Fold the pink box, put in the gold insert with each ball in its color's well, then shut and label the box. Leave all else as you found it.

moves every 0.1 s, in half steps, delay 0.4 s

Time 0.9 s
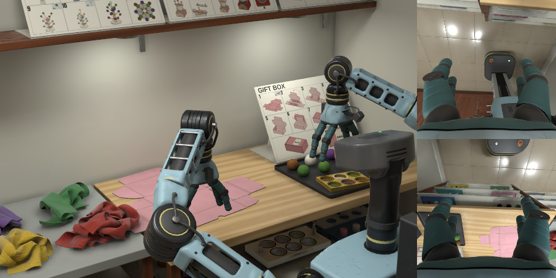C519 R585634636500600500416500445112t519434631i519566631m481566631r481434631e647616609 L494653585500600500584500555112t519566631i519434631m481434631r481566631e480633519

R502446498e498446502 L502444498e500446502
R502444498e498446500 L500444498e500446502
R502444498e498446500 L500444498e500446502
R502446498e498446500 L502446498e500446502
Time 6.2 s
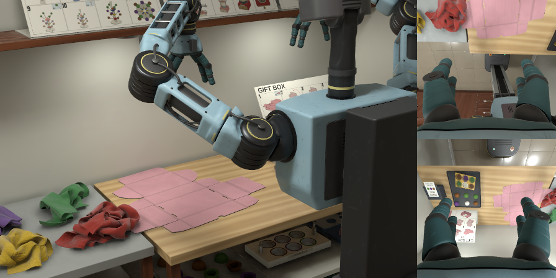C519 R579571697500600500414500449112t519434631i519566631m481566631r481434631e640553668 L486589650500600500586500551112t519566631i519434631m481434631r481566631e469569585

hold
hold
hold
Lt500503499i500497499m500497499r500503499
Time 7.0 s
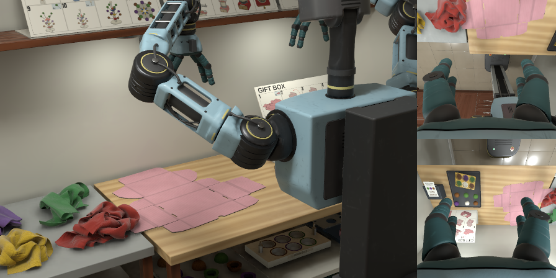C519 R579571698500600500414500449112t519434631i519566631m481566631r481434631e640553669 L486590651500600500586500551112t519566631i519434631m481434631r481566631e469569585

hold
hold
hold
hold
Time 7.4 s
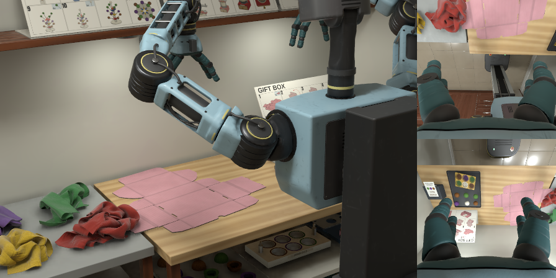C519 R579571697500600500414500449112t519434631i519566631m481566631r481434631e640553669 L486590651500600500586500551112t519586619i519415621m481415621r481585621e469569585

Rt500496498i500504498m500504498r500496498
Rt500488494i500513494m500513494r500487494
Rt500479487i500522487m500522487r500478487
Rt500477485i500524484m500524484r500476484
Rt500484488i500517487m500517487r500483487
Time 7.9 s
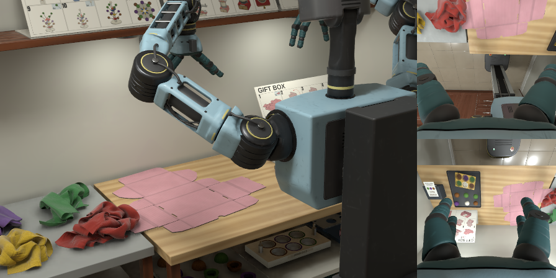C519 R579571698500600500414500449112t519434631i519566631m481566631r481434631e640553669 L486590651500600500586500551112t519595613i519405613m481405613r481595613e469569585

Rt500492493
Ri500504496m500504496r500496496
hold
R500500498t500504503i500496503m500496503r500504503 L500500498t500496503i500504503m500504503r500496503
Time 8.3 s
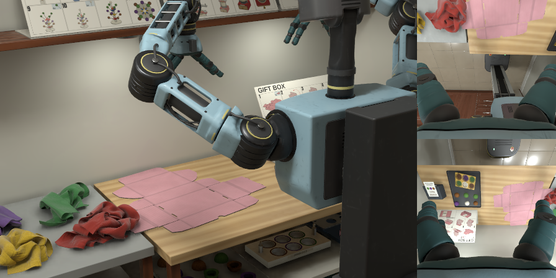C519 R579571698500600500414500449112t519410617i519588618m481588618r481412618e640553669 L486590651500600500586500551112t519595613i519405613m481405613r481595613e469569585

R482524501503488504500t500513509i500487509m500487509r500513509 L481524497502486500500t500486509i500514509m500514509r500486509e493502483
R458556502505472507500t500513509i500487509m500487509r500513509 L457556496504468499500e486504460
R438582505508458511500t500512508i500488508m500488508r500512508 L435586496508454499500t500488507i500511506m500511506r500489506e476514447
R426594505508452513500t500509505i500490506m500490506r500510506 L423598498508448499500t500489507i500511507m500511507r500489507
R424596507508450515500t500511507i500492505m500492505r500508505 L419602496510446499500t500487508i500511507m500511507r500489507
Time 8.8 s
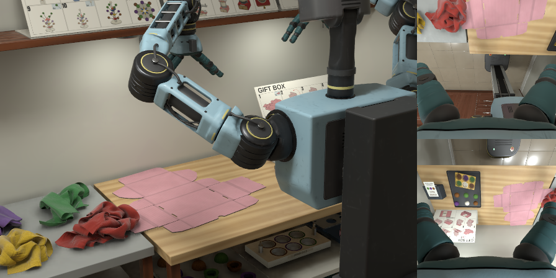C519 R579571698500600500414500449112t519408615i519593614m481593614r481407614e640553669 L486590651500600500586500551112t519594614i519406614m481406614r481594614e469569585

R424598507508450515500t500514506i500485507m500485507r500515507 L420602496508444499500t500488507i500512508m500512508r500488508
R427598509508450515500t500513504i500486505m500486505r500514505 L423602498510444499500t500488504i500513505m500513505r500488505
R426598507510450515500t500512502i500488504m500488504r500512504 L425600497508444499500t500489501i500513503m500513503r500487503
R426598507511450517500t500513500i500489501m500489501r500511501 L425600497508446499500t500487500i500512501m500512501r500488501
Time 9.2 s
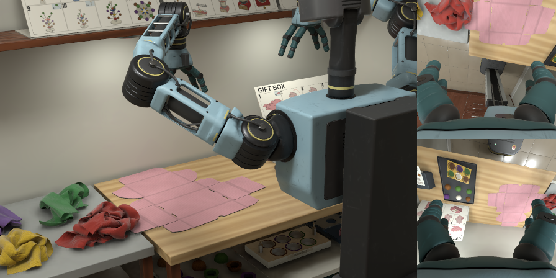C519 R570582699496600503425499434112t519423625i519578624m481578624r481422624e639556672 L478601651500600503574498568112t519577624i519421623m481421623r481579623e465571578

R426600507511450517500t500512500i500486501m500486501r500514501 L422600496508446499500t500488500i500513500m500513500r500487500
R427600509509450517500t500511500i500488500m500488500r500512500e468536531 L423602498508446499500t500488500i500512500m500512500r500488500
R425600509508450515500t500511500i500488500m500488500r500512500 L423602498510444500500t500495500i500512500m500512500r500488500
R425598509508450515500t500505500i500489500m500489500r500511500 L423602498510444500500t500495500i500505500m500505500r500495500
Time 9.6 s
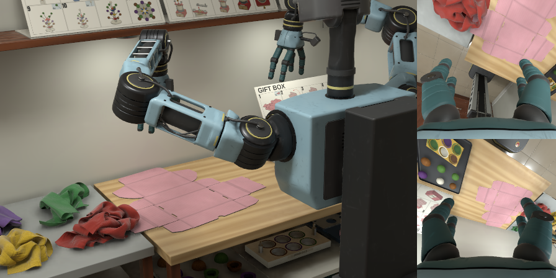C519 R558598700488599505446497416108t519440631i519564630m481564630r481436630e637561677 L464618651500600507549493587108t519561631i519436631m481436631r481564631e461579572

R427600509510450515500t500504500i500495500m500495500r500505500 L423602498510444500500t500496500i500505500m500505500r500495500
R427598509511450517500t500502500i500495500m500495500r500505500 L423600498508444501500i500504500m500504500r500496500
R427600509511450517500t500505500i500493500m500493500r500507500 L423600498508446501500t500489500i500518500m500518500r500482500
R427600511509450517500t500501500i500498500m500498500r500502500 L423600498508446501500t500497500i500504500m500504500r500496500
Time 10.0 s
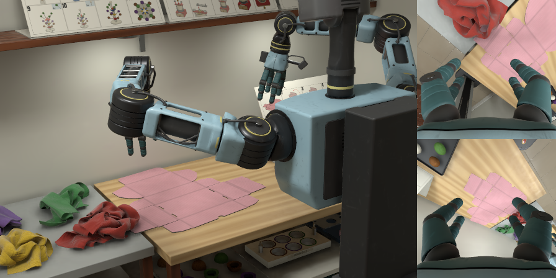C519 R545614702479598505472498404078t519455631i519549631m481549631r481451631e632567682 L452634651499599511520489597080t519547631i519451631m481451631r481550631e458586569

R427600511508450515500 L423600500510446500500t500502500i500498500m500498500r500501500
R427598511510450515500i500501500m500501500r500499500 L423600500510444500500r500506500
R425598511510450515500 L425598499510444500500
R427600511511450517500 L443574499506458501500
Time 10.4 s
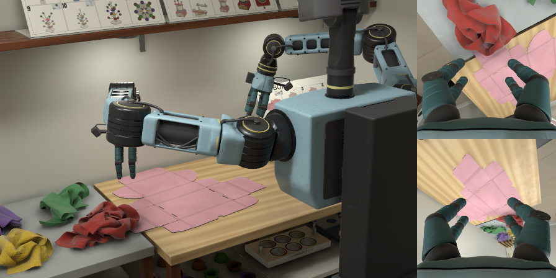C519 R532630704470596502500502400066t519459631i519542631m481542631r481458631e624575687 L439651651496599514489485598066t519541631i519459631m481459631r481542631e457592568

R427600511511450517500 L467542499
R431602510511454517500 L490514500502490502500
R435604510508456515500
R448604506508466511500
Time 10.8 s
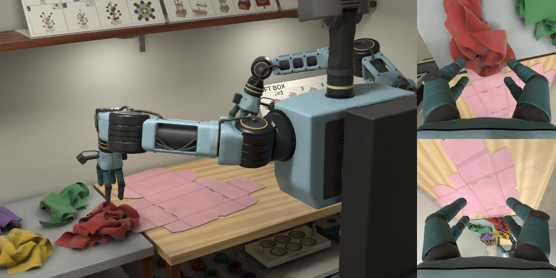C519 R520646705464593497528507404065t519459631i519541631m481541631r481459631e615586690 L426668651492598517460481590069t519543631i519458631m481458631r481542631e456598571

R462604504505474509500
R478602503
R492602501
R500576500502498502500
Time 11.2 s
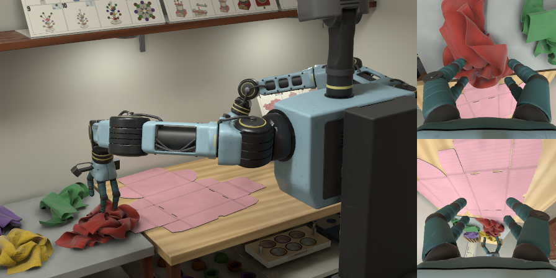C519 R508663707458590490552515416065t519459631i519541631m481541631r481459631e603599689 L421674651489598517450480584069t519543631i519457631m481457631r481543631e456600572

R504544499
R504516499502500502500
hold
hold
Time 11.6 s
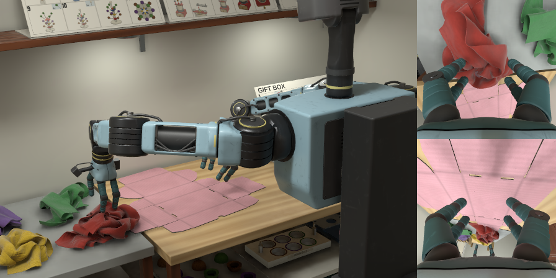C519 R502680708457589487560518422065t519459631i519541631m481541631r481459631e595611685 L421674651489598518450479584070t519543631i519457631m481457631r481543631e456600572

hold
hold
hold
R506496497 L506496499
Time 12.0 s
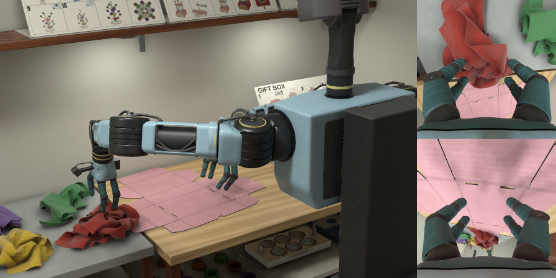C519 R502685708456589487561519423065t519459631i519541631m481541631r481459631e594615684 L421673651489598518450479584070t519543631i519457631m481457631r481543631e456600572

hold
hold
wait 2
R502508498 L500528502493502495500
R500520498 L499556504484502490500
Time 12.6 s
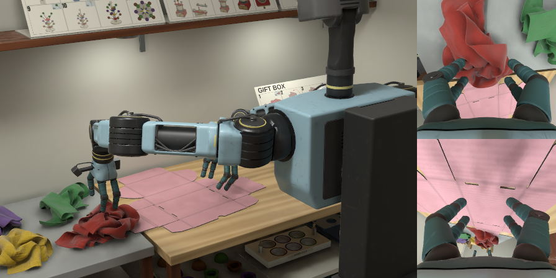C519 R502685708456589487561519423065t519459631i519541631m481541631r481459631e594614685 L422673651489598518450479584070t519543631i519457631m481457631r481543631e456600572

R498530498 L497576505482502489500
R498532498500502500500 L499574504484502490500
R500522498 L500566502489500494500
L504554499493500497500
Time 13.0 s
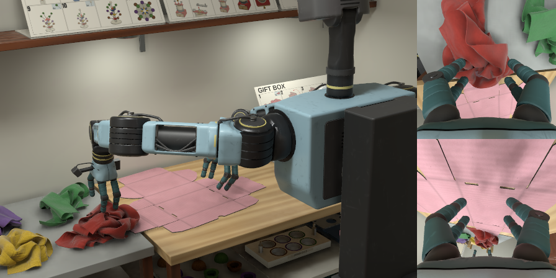C519 R503686708456589487561519423065t519459631i519541631m481541631r481459631e594614684 L422675651491598516450481585070t519543631i519457631m481457631r481543631e456600573

R503502495 L504536497
hold
hold
hold
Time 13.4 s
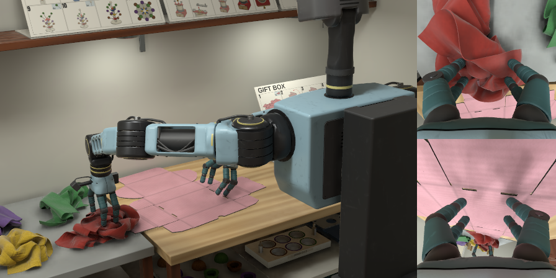C519 R502691708456589487560519422065t519459631i519541631m481541631r481459631e592617683 L421687652497600507450492586070t519543631i519457631m481457631r481543631e458606583

hold
hold
hold
hold
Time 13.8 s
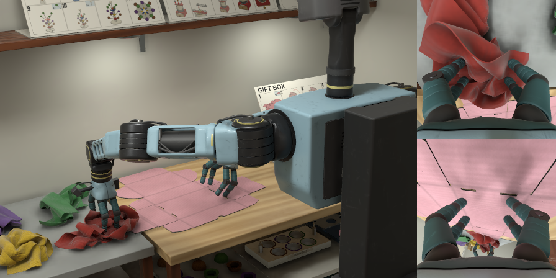C519 R502691708456589488560519422065t519459631i519541631m481541631r481459631e592618682 L421691652497600506450493586070t519543631i519457631m481457631r481543631e459609586

L504500499
L504504499
L504508499
L502512500
L502512500
L502512500
L504514499
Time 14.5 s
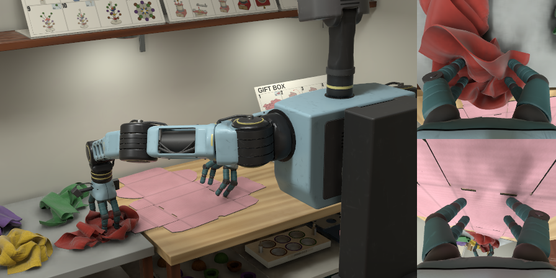C519 R502691708456589488560519422065t519459631i519541631m481541631r481459631e592618682 L421691652497600506450493586070t519543631i519457631m481457631r481543631e459609586

L504516499
L502498500i500501500
hold
hold
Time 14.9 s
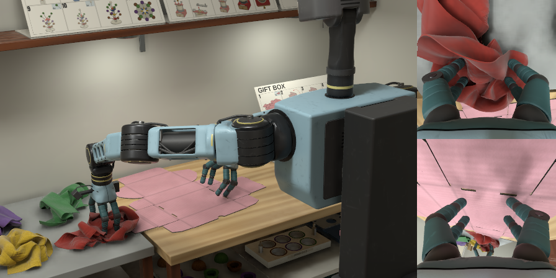C519 R502691708456589488560519422065t519459631i519541631m481541631r481459631e592618682 L421693652497600506450493586070t519543631i519456631m481457631r481543631e460610587

L502498498
hold
hold
hold
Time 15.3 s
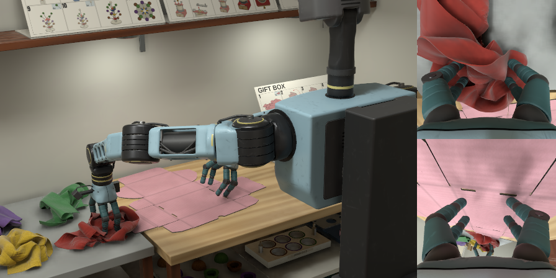C519 R502691708456589488560519422065t519459631i519541631m481541631r481459631e592618682 L421693652497600506450493586070t519543631i519457631m481457631r481543631e460611587

hold
R504500497 L504502497
R504502497 L504506497
R504504497 L504508497
L502510500
R504502499
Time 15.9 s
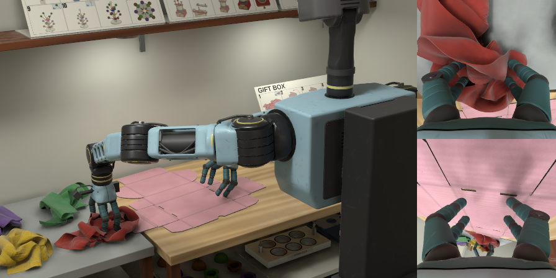C519 R502691708456589488560519422065t519459631i519541631m481541631r481459631e592618682 L421693652497600506450493586070t519543631i519457631m481457631r481543631e460610587

R504502499
R514504498 Li500501501
R524504496497500496500 L502508498
R533504493495500495500
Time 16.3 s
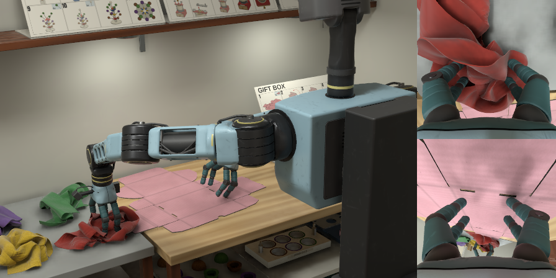C519 R502691707456589488560519422065t519459631i519541631m481541631r481459631e592618682 L421694652497600506450493586070t519543631i519457631m481457631r481543631e460611587

R537504492493500495500 L502510498
R541504492493500495500
R541504492493498495500i500502500
R541504492493498495500i500503500 L502508500i500501501
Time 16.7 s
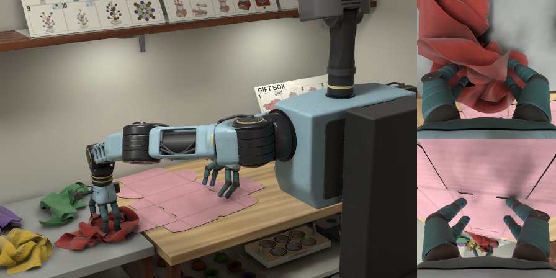C519 R504692707457589487560518422065t519459631i519540631m481541631r481459631e593618683 L421694652497600506450494586070t519543631i519457631m481457631r481543631e460611588

R539504492491498495500i500504500
R539504492491500495500
R537504490493500495500i500505500 L502510500
R529504494495500495500
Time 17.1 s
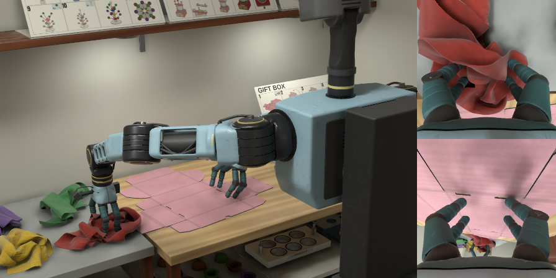C519 R510693706459590484560514422063t519459631i519539631m481541631r481459631e599617686 L421694652497600505450494586070t519543631i519457631m481457631r481543631e460611588

Ri500505500
Ri500505500
hold
hold
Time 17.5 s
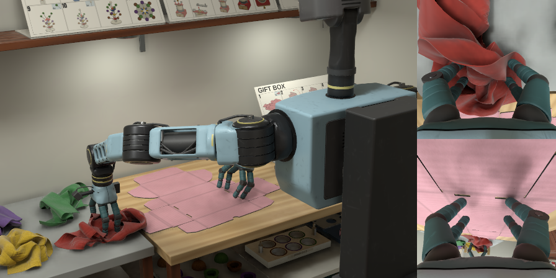C519 R516693705461590481561509421064t519459631i519539631m481541631r481459631e603617688 L421694652497600505450494586070t519543631i519457631m481457631r481543631e460611588

Li500500502
R502502498500500500500
R502506498496502499500
R502508498493506495500
R502510498491506493500
R502508498493506493500i500505500
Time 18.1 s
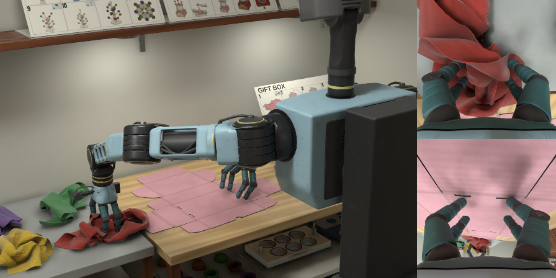C519 R518693704463590479561507421065t519459631i519541631m481541631r481459631e605616688 L421694652497600505450494586070t519543631i519457631m481457631r481543631e461611588

R502508498495504497500i500506500
R510506499 Li500501500
R526506500498504500500
R545508501500506500500
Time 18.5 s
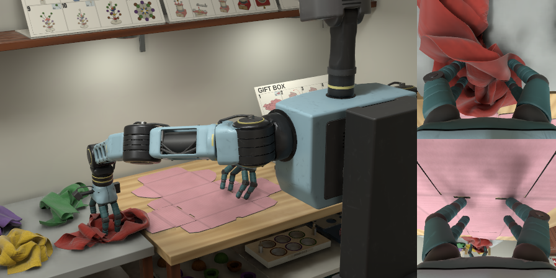C519 R518694704464591477559503419064t519459631i519540631m481541631r481459631e603617688 L421694652497600505450494586070t519543631i519457632m481457631r481543631e461611588

R557508503500508500500i500506500 Li500500501
R563508501500508500500 Li500500501
R562508493 L500508500
R558508483500506500500
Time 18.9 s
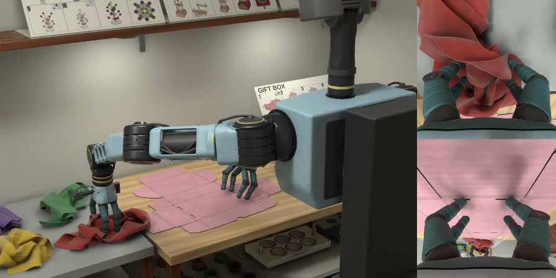C519 R519694704465591476558500418065t518459631i519540631m481541631r481459631e604617688 L421694652497600505450494586069t519543631i519457631m481457631r481543631e461611588

R554508470
R549508462500506500500
R544510455t501500500i500505501
R539508452500504500500i500505501 Lm500500499
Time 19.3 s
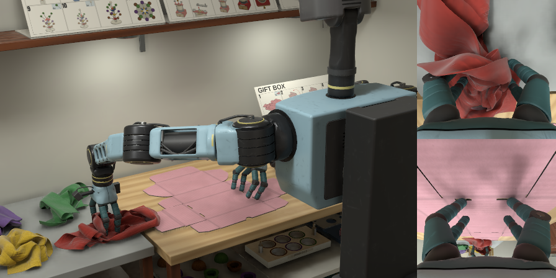C519 R528694704464591478554501416066t518459631i519542631m481541631r481459631e614615691 L421694652497600505450494586069t519543631i519457631m481457631r481543631e461611588

R537510448t501500500
R534510444500502500500
R529510441i500509501
R525510440i500511501 Lm500501500
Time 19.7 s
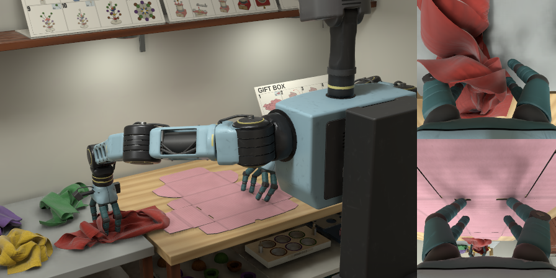C519 R535694699463591479551501414066t518459631i519541631m481541631r481459631e623612692 L421694652497600505450494586070t519543631i519457631m481457631r481543631e461611588

R521510438i500513501 Lm500501501
R515510437t500501500i500515500
R507510436t500502500i500517500
R495510438i500518499
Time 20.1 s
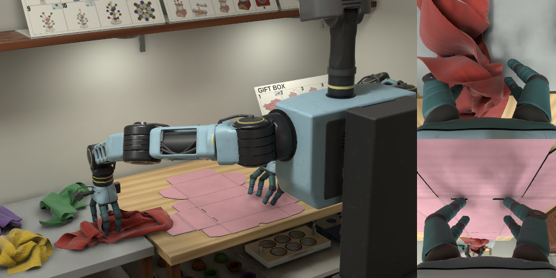C519 R540694691463591479550500413061t519458631i519536631m481541631r481459631e629610693 L422694652497600505450494586070t519543631i519457631m481457630r481543631e461611588

R481510440t499502500i500519499 Li500501500
R468510446i500519499
R460508449t499499500i500518498
R461508457i500517498
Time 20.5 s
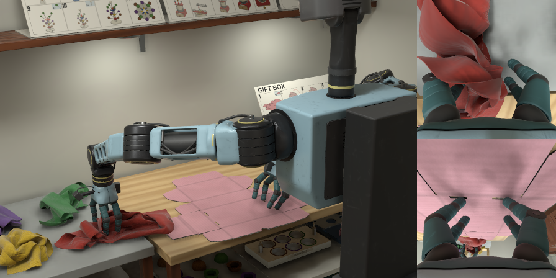C519 R543694682463591480549501413060t520458631i519535631m481541631r481459631e631608693 L422694652497600505450494586070t519543631i519457631m481457631r481543631e461611588

R471508470t499495501
Rt499495501
Rt499493501 Li500500501
Rt499493501i500511499
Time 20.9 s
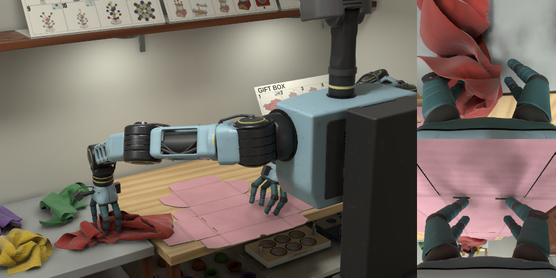C519 R539694674463591480549501413061t519463630i519541631m481541631r481459631e626608693 L422694652497600505450494586070t519543631i519457631m481457631r481543631e461611588

Rt500492501
Rt500492501i500510500
Rt500491500i500509499
Ri500509499
